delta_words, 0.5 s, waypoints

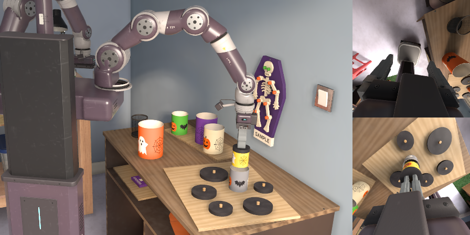R 253 622 1518, 1 100 0, -10 0 -100, 9. L -383 533 1931, 0 100 0, 100 0 -10, 94. Base. Camera 807, 1 33 94, 100 -3 0

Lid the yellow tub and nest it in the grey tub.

R right 1 down 31 close 9 L right 0 B500500500
